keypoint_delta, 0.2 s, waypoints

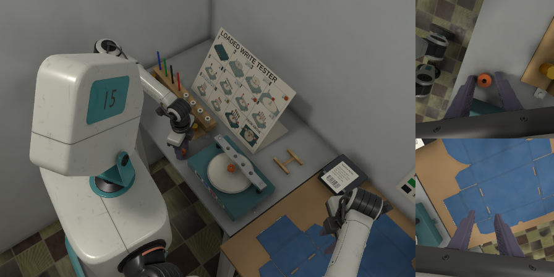R 347 956 305, 0 100 1, 11 1 -99, 40. L -73 1160 716, 0 100 1, 40 0 92, 41. Base. Camera 1997, 2 83 56, 100 -2 0

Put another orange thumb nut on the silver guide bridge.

R499499500 L500498501484500461516500535 B500500500
